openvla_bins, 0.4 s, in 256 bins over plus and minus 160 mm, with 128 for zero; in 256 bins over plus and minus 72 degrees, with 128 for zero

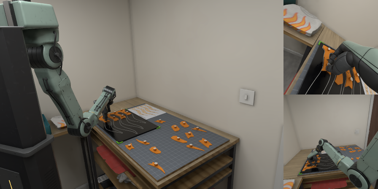R -270 172 1481, 5 95 31, -41 -27 87, 3, tips 20 40 149, 21 71 151, 8 53 81, -13 50 72. Base. Camera 628, -7 -95 -29

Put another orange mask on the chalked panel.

128 128 128 128 128 128 15 128 124 128 128 131 128 128 128 128 128 128 128 128 128 128
